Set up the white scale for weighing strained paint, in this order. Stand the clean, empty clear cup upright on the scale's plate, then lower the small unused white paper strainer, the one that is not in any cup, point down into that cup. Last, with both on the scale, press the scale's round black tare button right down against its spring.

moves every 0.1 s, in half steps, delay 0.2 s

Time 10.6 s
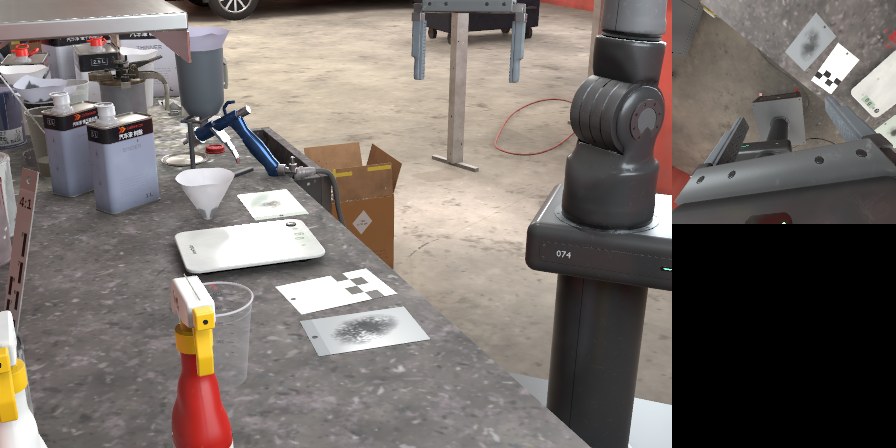C521 R547553528498599484404503527110e621477604

hold
R489504493
R475512486498502501500
R451524472495506503500
R431532461493510504493
R415538451493512504500
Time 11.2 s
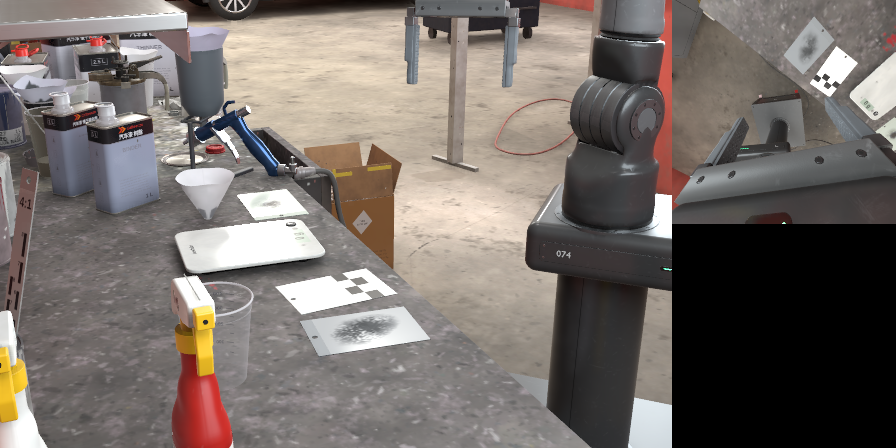C521 R540557523497598482405502530105e617477602

R410540448490514506500
R406544445490514508500
R406544445490514508500
R408544445488516507500
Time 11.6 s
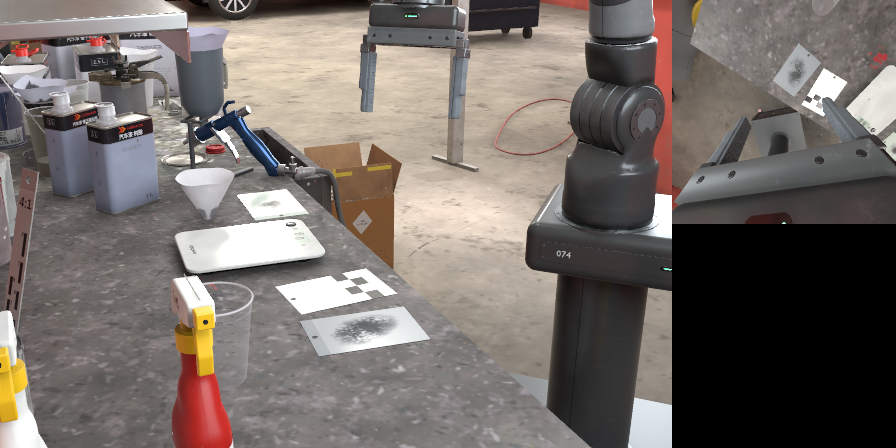C521 R524564514492597478407501538103e601479592

R408544445488516507500
R408546445488516507500
R409548443488516507500
R411548444488516509500
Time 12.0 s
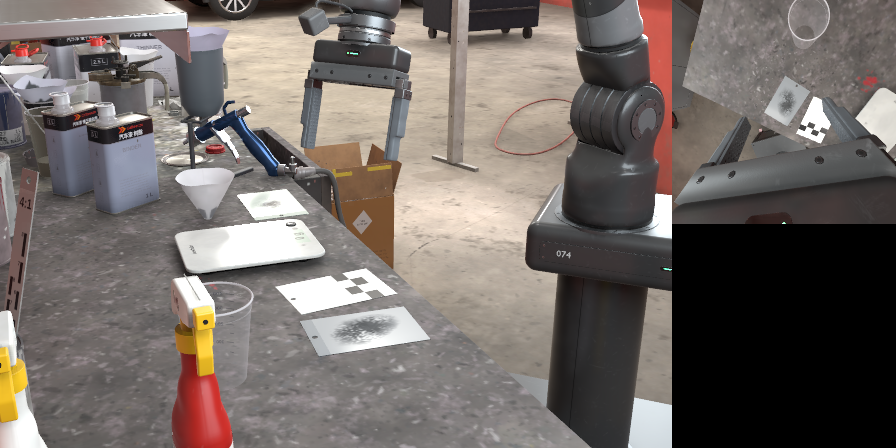C521 R505574503485595472412500548103e585485583

R412552444488516509500
R416554445490514508500e432548457
R418558448490512506500e433554453
R431556455493508504500e450550449
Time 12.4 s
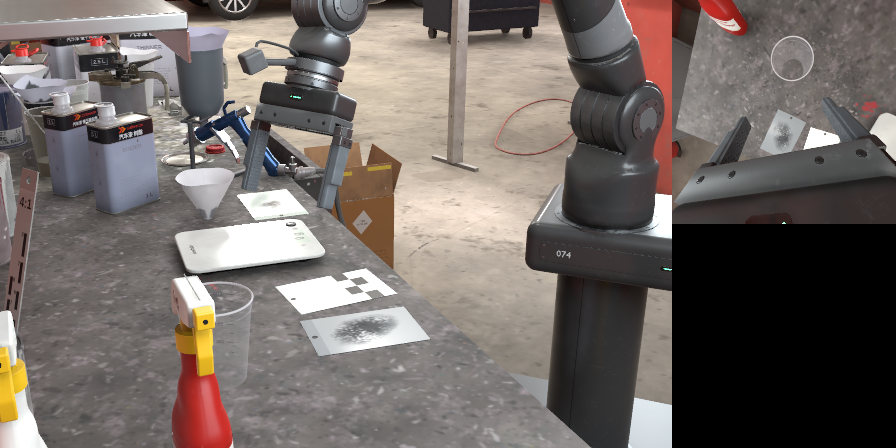C521 R487585492477591467418500557103e571494573

R450550461e466544453
R469536474e476532470
R483524486e483520484
R492512492e493508494
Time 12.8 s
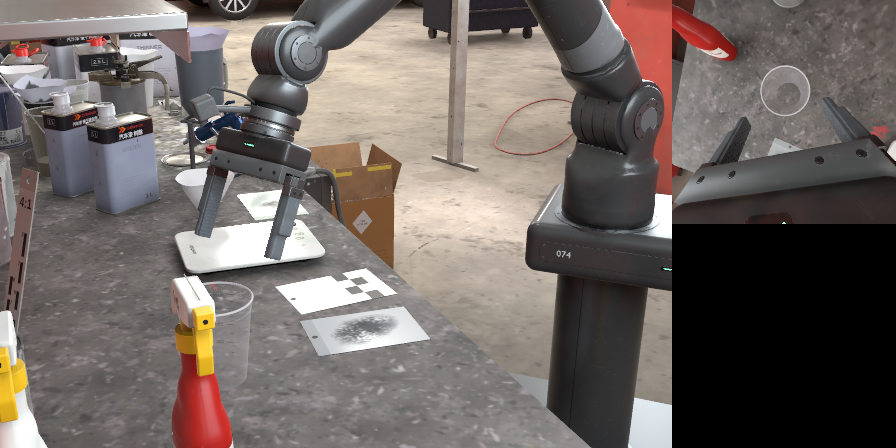C521 R475596483474590465420500560103e563503564

R497506495
hold
R500502500
hold
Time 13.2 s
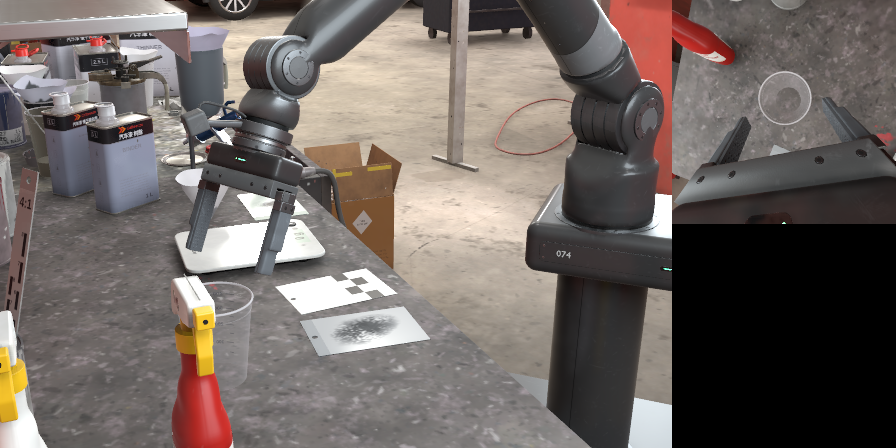C521 R475597483474590465420500560103e561505563

hold
R500502500
R495516495
R489532487500502500497
R484548480e485530470
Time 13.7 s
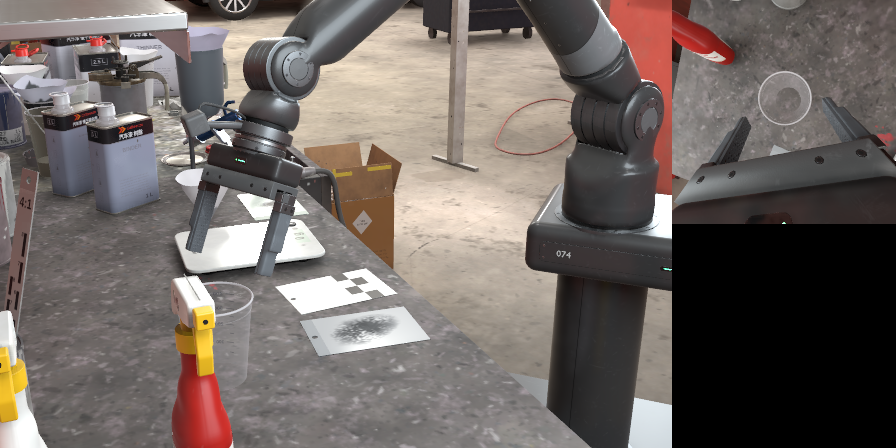C521 R475598483474590465420500560103e561506562

R481554477500500502500e484536463
R481556475
R482554479
R488542481500500502497
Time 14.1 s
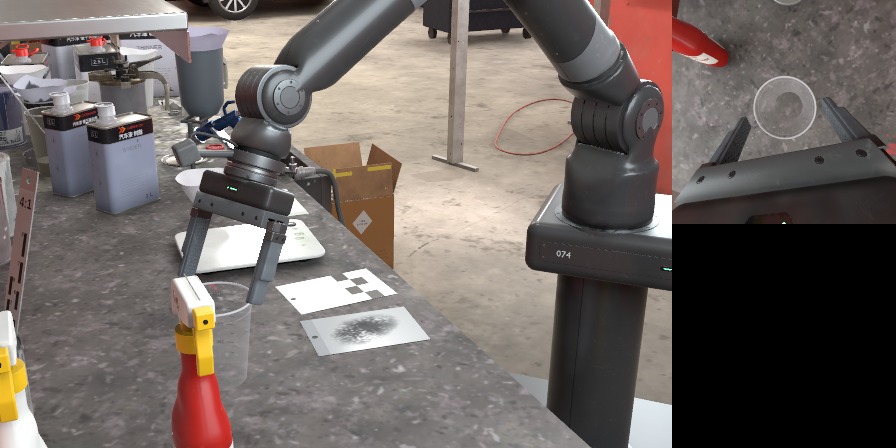C521 R471608479473590465421500561101e557513556

R491530488
R496514493500502500497
hold
R500498500498500500497
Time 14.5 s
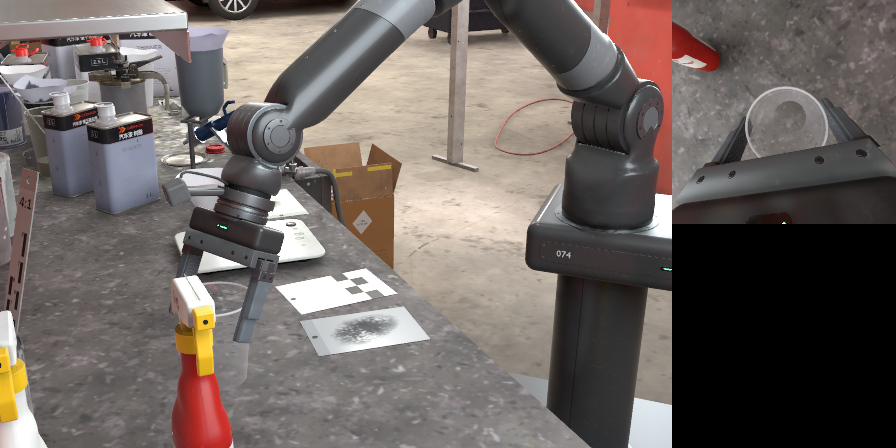C521 R469616475473590465421500561094e554518553

hold
R500500502500500500497
hold
R500500500500500500497
